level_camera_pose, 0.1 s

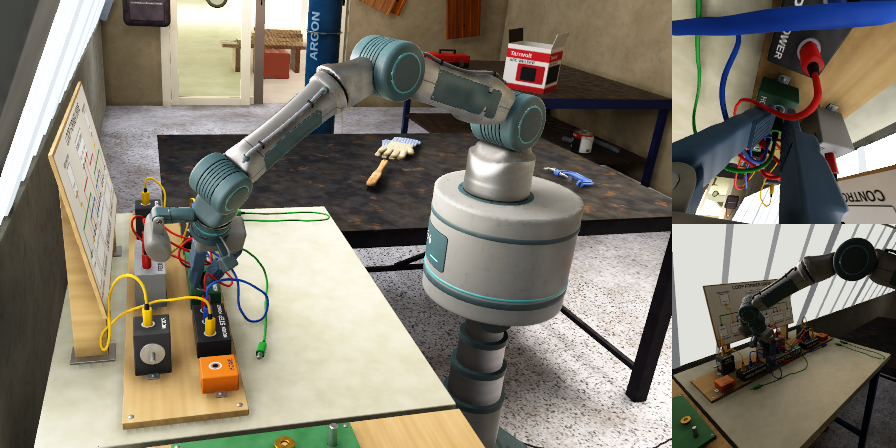R -214 581 1102, -23 89 40, -93 -8 -36, 12. Base. Camera 655, 3 38 92, 100 -7 0
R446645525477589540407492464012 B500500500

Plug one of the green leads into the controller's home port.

R447646525478589539407492464000
